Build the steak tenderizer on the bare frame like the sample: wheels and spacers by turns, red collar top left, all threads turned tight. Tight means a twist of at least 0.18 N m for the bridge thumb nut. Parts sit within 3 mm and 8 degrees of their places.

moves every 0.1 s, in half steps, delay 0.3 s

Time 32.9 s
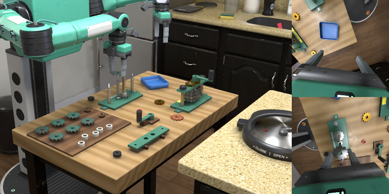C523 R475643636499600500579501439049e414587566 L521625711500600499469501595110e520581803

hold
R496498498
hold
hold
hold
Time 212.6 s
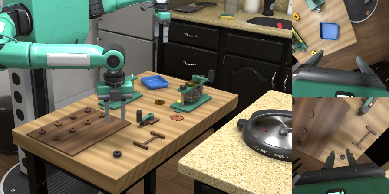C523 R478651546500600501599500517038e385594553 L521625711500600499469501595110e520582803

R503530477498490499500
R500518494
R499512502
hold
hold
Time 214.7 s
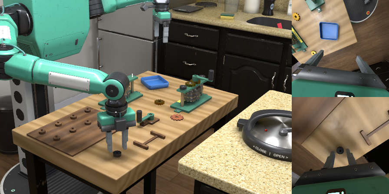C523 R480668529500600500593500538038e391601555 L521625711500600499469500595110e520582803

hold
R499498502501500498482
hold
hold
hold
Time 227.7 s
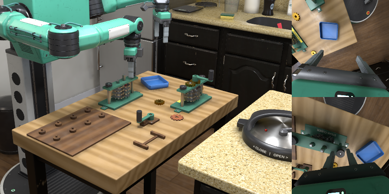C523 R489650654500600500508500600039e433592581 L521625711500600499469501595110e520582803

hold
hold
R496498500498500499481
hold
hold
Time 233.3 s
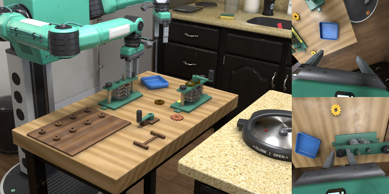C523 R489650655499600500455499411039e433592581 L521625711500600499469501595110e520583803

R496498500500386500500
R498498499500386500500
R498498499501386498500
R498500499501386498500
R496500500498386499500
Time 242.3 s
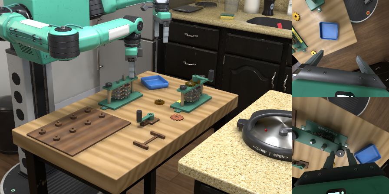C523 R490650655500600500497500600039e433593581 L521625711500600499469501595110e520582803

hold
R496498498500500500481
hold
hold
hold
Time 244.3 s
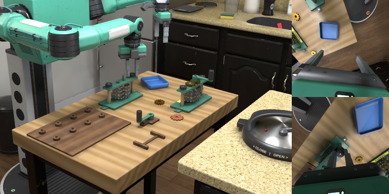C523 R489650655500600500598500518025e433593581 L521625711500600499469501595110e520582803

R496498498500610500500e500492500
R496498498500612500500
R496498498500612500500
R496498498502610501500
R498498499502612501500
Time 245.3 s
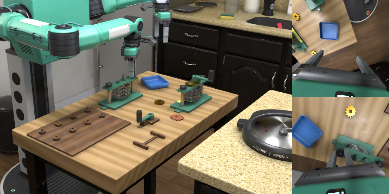C523 R489650655500600500475500403025e433592581 L521625711500600499469501595110e520582803

R496498500500546500490
R496498500500520500490
R498498499500506500490
hold
hold
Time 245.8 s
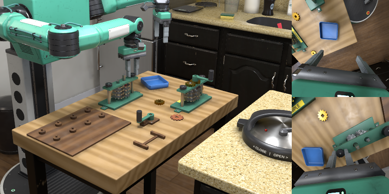C523 R489650655500600500416500445027e433592581 L521625711500600499469501595110e520582803

hold
hold
R498498499500526500500
R498498499500552500500
R496498500500576500500
R496498500503586499500e501494503
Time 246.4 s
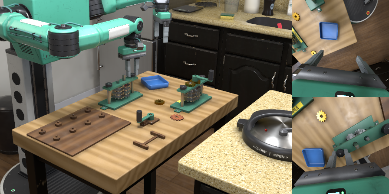C523 R489650655500600500415500448027e433592581 L521625711500600499469501595110e520582803

R497498501503580499500
R498498499500564500500
R496498498500540500500
R496498498500518500490
hold
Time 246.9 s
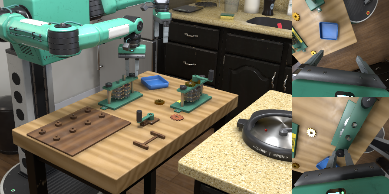C523 R489650655500600500401500511026e433591581 L521625711500600499469501595110e520583803

hold
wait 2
R498498499500512500500
R498498499500522500500
R497498501500526500500
R497498501501526498500
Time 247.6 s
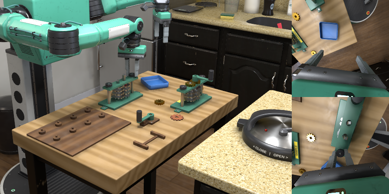C523 R489650655500600500402500522026e433590581 L521625711500600499469501595110e520583803

hold
R498498499500508500500
hold
hold
R498498499500502500511
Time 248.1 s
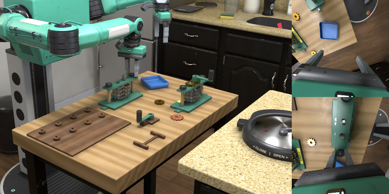C523 R489650655500600500407500538027e433590581 L521625711500600499469501595110e520583803

hold
hold
R496498500
R496496500500500500514
R496482500
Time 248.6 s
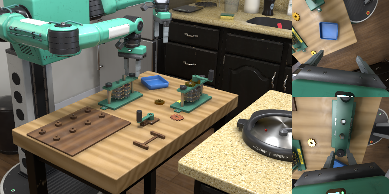C523 R490650654500600500408500539038e433590581 L521625711500600499469501595110e520583803

R498468499
R502464494501494498500
R508470490500484500500
R514478487500474500500
R522486483500468500500
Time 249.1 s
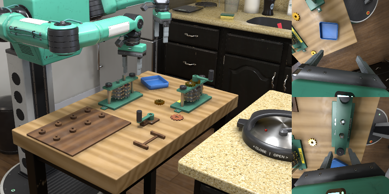C523 R490647655500600500408500539052e433588581 L521625711500600499469501595110e520583803

R524492480500464500500
R524496480500462500500
R524502480499462497500
R526504480499462497500
R526508480500462500500
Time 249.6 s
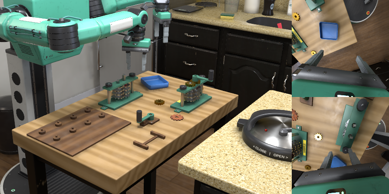C523 R494642651499600500401499517052e433587581 L521625711500600499469501595110e520583803

R525508482500462500500
R524512480500462500500
R524512480501462498500
R524514480499462497500
R524514480498462499500
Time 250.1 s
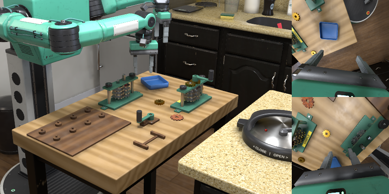C523 R502644646500600500402500481052e434589582 L521625711500600499469501595110e520583803

R526516480498460499500
R526518480500462500500
R524522480500462500500
R524524480501462498500
R524528480501462498500
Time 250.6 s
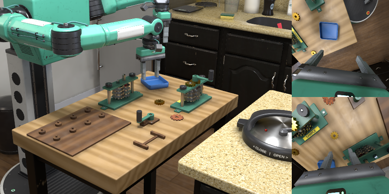C523 R509648640500600500414500448052e435591584 L521625711500600499469501595110e520583803

R523532481499464497500
R520536484498470499500
R514538487500476500500
R508532492500486500500
R501524498
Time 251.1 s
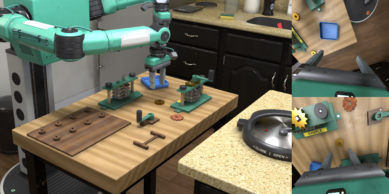C523 R516656635500600500437500422052e437596585 L521625711500600499469501595110e520583803

R497514501
R498506499501500498500
R498502499
hold
hold
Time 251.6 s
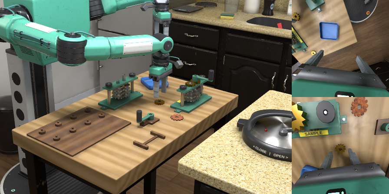C523 R518664634499600500446499416052e438600587 L521625711500600499469501595110e520583803

hold
R496508500
R496520500500502500500
R496532500
R496534500
R496526498
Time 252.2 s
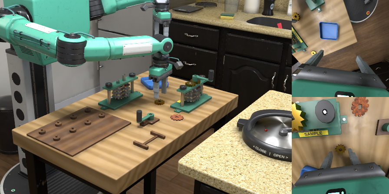C523 R518665633500600500447500415052e438601587 L521625711500600499469501595110e520583803

R498516499
hold
hold
hold
R498498499500500500483
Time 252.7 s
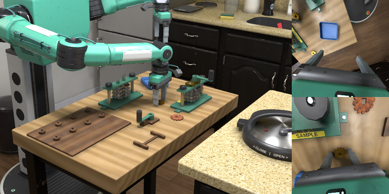C523 R518672633500600500446500416052e438605587 L521625711500600499469501595110e520583803

hold
hold
hold
hold
R496498500500500500492
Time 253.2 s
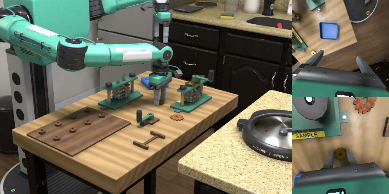C523 R518673634500600500446500416040e438605587 L521625711500600499469501595110e520583803

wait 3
R498482499
R496464500
R488444503498492499500
R478430506498482499500
R469430506500472500500
R462438508500466500500
R458450508500464500500
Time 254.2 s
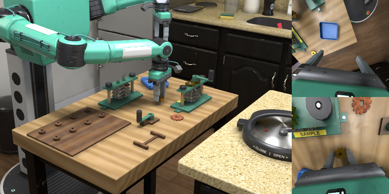C523 R517666634500600500448500415040e438601586 L521625711500600499469500595110e520583803

R459456511500464500500
R459462511500464500500
R459466511500464500500
R457468510500462500500
R459472511499462502500
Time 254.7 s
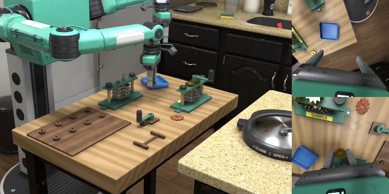C523 R508652636500600499475500403040e433593581 L521625711500600499469501595110e520583803

R459474511499464502500
R459476511500464500500
R459476511500464500500
R457478510500464500500
R457482510502464501500
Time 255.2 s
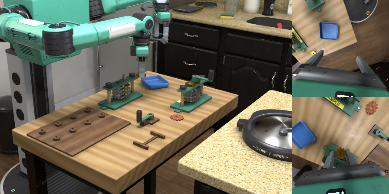C523 R498644639500600499508499400040e429590577 L521625711500600499469501595110e520583803

R459484511502464501500
R461488510500464500500
R461492510498466499500
R468498508500472500500
R476502505500480500500e495500496
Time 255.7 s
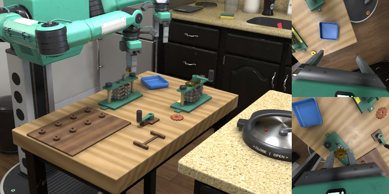C523 R488639642500600500541500409040e425588574 L521625711500600499469501595110e520583803

R486508503500488500500e497502497
R491514501e500504500
R496514500
R498506499
hold
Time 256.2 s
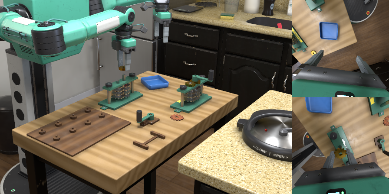C523 R481639644501600500560499420040e423587572 L521625711500600499469500595110e520582803

hold
hold
R497506501
R498512504
R498516504
R497514501500500500500
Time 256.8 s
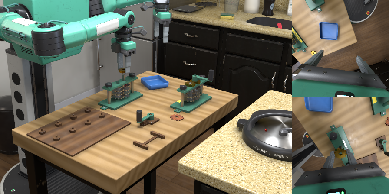C523 R481641644500600500561500420040e422588572 L521625711500600499469501595110e520582803

R498516499
R498516499
R497516501
R496516500
R496516500
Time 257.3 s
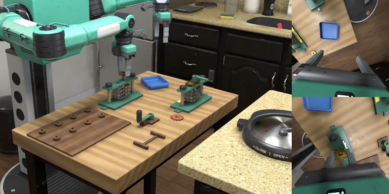C523 R481645644500600500561500420040e423590572 L521625711500600499469501595110e520582803

R496514500
R497508501
hold
hold
hold
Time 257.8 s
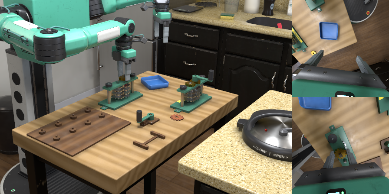C523 R481650644500600500561500420040e423593572 L521625711500600499469501595110e520582803

R496498500500500500513 L502488496500498500460
R496496500 L509482489500498500460
R496484498 L524488473501496498460
R494466498 L541504459501494498463
R483452484500498500500 L555522447500492500500
R466446468500496500500 L564536440500490500500
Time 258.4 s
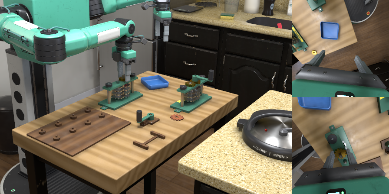C523 R481651644500600499561500420040e423593572 L522623710500600499469501595089e521582802

R448448448500494500500 L566546437500490500500
R434452431500492500500 L566552437500490500500
R426460423500490500500 L563556438498490499500
R424466422500490500500 L562558440499490497500
R424470422499490502500 L561562443499492497500e521512431
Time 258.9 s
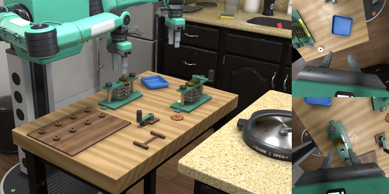C523 R475640638500600500563500422053e416588567 L537630697499600500462500592052e528582789

R422474422499490502500e390492462 L560564445501492498500e518516432
R423476420500492500500 L557568448499492497500
R421478419500492500500 L551570452498492499500
R421482419499490502500 L539566464498494499500
R422484422499490502500 L525554478
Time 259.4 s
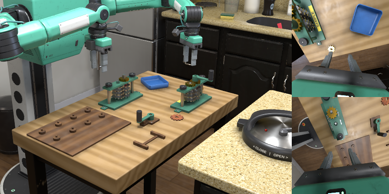C523 R456631618500600500569500428053e389585554 L554646682499600501454499589052e533586772

R422484422499490502500 L511540489499498497500
R424486422497490501500e387506505 L501522498
R428490424498492499500e395506512 L499512502
R433494433500492500500e404508516 L499506502500500500500
R449496450499494502500
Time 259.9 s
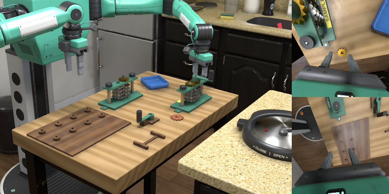C523 R436626596500600501575500434053e357587550 L564662673500600500450500587052e536593761

R468496467499496502500
R487496486
hold
hold
hold
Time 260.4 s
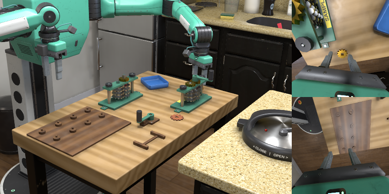C523 R422625580500600500580500439053e335589554 L563664673500600500450500586052e536594761

hold
L499498502
R500500504 L500498504
hold
hold
hold
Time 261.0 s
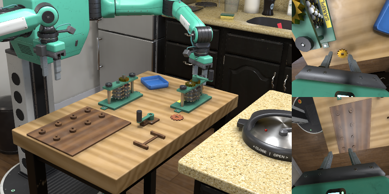C523 R421625580500600500580500439053e334589554 L564664673500600500450500586052e536594761

L500508511
L503518519
L503526519
L501530509
L498528504
L499520502e500502494
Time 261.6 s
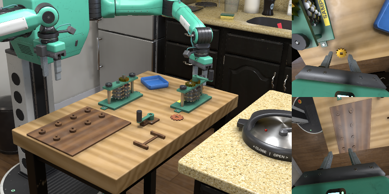C523 R421625580500600500580500439053e334589554 L564666675500600500450500586052e535595763

L499510502
hold
hold
L497498501500502500483
hold
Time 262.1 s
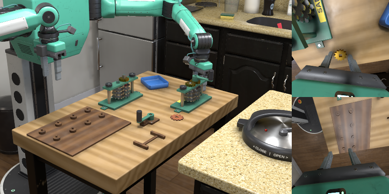C523 R421625580500600500580500439053e334589554 L565672677500600500450500586052e535596763

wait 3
L499498502500500500492
hold
hold
L497484501
L496468500
L482454492500496500500
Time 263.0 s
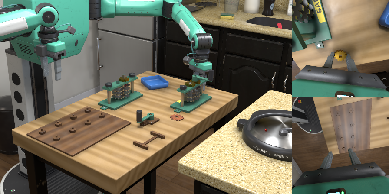C523 R421625580500600500580500439053e334589554 L564672677500600500451500587040e535596763

L461450486500494500500
R497498501 L435448475500492500500
L419446466500490500500
L410450462500488500500
L408454461499488502500
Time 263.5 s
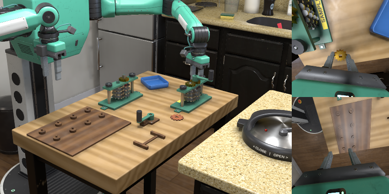C523 R421625580500600500580500439053e334589554 L559663674500600500448500585040e535593763

L405460462499488502500e501476466
L404462460499488502500
L404464460500488500500
L403466461500488500500
L402468461499488502500
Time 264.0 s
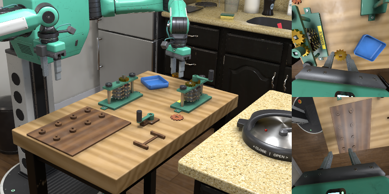C523 R421625580500600500580500439053e334589554 L535651664500600500439500579040e536588757

L402472459499488502500
L402474459500488500500
L402474461500488500500e489478428
L402476461499488502500e484476424
L402480461499488502500
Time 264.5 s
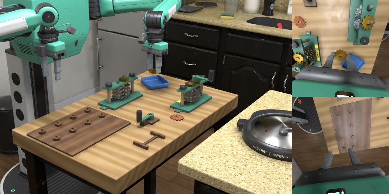C523 R421625580500600500580500439053e334589554 L510644652500600500431500572040e535583743

L403486461499488502500
L407494463500488500500
L426504471500490500500
L448514480499494502500
L473518491499496502500
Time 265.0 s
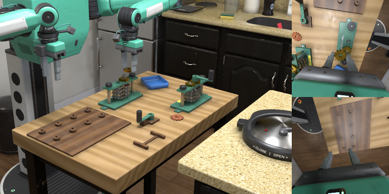C523 R421625580500600500580500439053e334588554 L485639641500600500423500564040e531578723

L492518499
L499512502
L498508504
hold
hold
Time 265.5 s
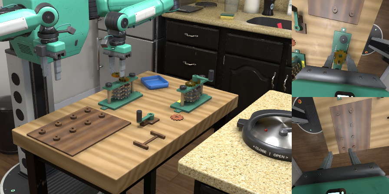C523 R421625580500600500580500439053e334588554 L475643636500600500420500560040e528579712

L501498503
hold
hold
hold
hold
L500498504
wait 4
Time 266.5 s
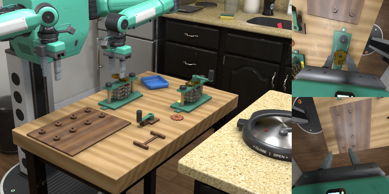C523 R421625580500600500580500439053e334588554 L475644636500600501420500560040e528580712

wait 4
L501504507
L504510510498502499500
L504514510
L501512507
L500512504
L500514504
L501514503
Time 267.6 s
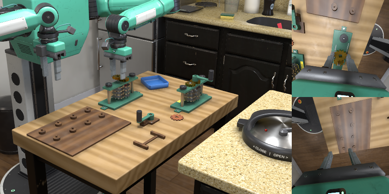C523 R421625580500600500580500439053e334588554 L476646638500600500421500561040e529581714

L499512502
L499506502
hold
hold
L500498504500500500513
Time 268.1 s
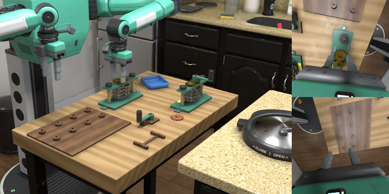C523 R421625580500600500580500439053e334588554 L476650638500600500421500561040e529583713

hold
hold
hold
L499496502
L499484502
